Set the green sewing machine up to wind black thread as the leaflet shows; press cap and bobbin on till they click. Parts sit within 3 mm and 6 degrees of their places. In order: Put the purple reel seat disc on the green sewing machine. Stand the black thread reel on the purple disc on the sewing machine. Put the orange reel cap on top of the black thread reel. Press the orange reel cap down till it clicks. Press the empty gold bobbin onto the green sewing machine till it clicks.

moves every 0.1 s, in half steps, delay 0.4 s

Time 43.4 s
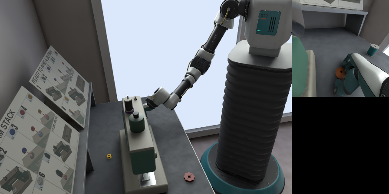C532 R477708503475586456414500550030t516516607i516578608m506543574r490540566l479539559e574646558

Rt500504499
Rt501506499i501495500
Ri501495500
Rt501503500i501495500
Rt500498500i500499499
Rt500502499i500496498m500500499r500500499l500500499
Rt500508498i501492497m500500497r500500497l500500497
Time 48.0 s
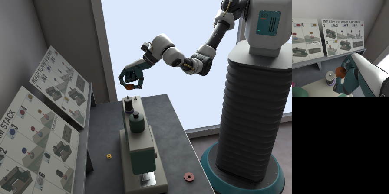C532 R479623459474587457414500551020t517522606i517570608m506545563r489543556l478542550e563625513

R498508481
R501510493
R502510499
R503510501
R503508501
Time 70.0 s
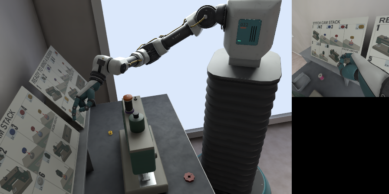C532 R441634432525573437407500464000t533578595i528610621m506540564r490537559l478537555e503615535

Rt498484516i496499501m500500502
Rt493458529i491498502m500501505r500501501l500500501
Rt487433527i490496502m501502507r500501503l501501502
Rt486429512i492496502m501501506r500502506l501501503
Rt488452500i495497501m500502505l501500502
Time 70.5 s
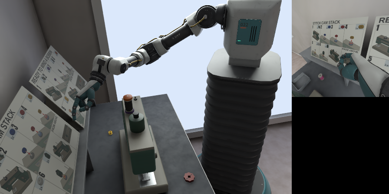C532 R441634432525573437407500464000t533577596i528610621m506540564r490537559l478537555e503615535

Rt494476496m500502504l501500502
Rt497490497m500502502
Rr500501501l500501501
Rl500501501
Rt500499500 B498499500
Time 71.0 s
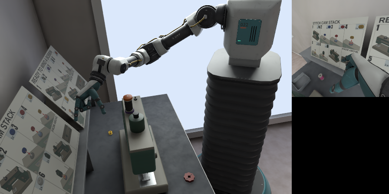C532 R442634432525573437407500464065t517494625i516606624m506542573r490539565l479538558e503615535

B493495499
B486490498
R501496506498500501500 B479486498
B473483497
B468480496
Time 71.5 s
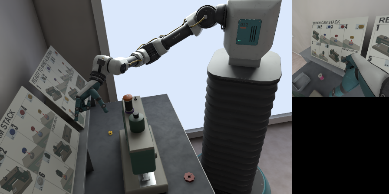C532 R441634433525573437407500464072t515487623i515605624m506544574r490540566l479539559e503615535

R505494502 B465477496
B464476496
B465477496
B467478496
B469480496
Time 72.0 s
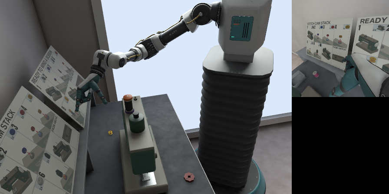C532 R438634451524573436406500465072t515487623i515605624m506544574r490540566l479539559e501615551

B473482496
B479486497
B485490498
B492495499
hold
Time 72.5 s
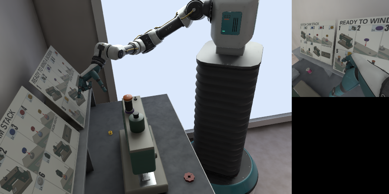C532 R434634476523573435406500467072t515487623i515605624m506544574r490540566l479539559e498615575

hold
hold
hold
hold
hold
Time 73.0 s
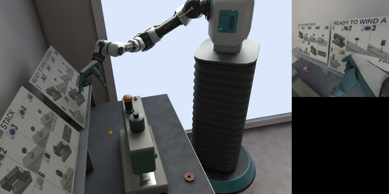C532 R432634483522573435406500467072t515487623i515605624m506544574r490540566l479539559e497615584

hold
hold
hold
hold
hold
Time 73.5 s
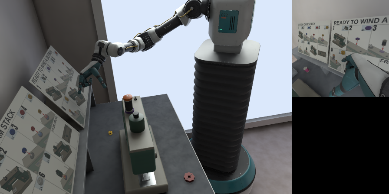C532 R432634483522573435406500467072t515487623i515605624m506544574r490540566l479539559e497615584

R514514511t500516501i500489501
R530532521503498501500t500517500
R548556533503496501500t500515497i500487499
R561570536500494500500t500510491i500487489
R559588537497494499500t501511484i501486483
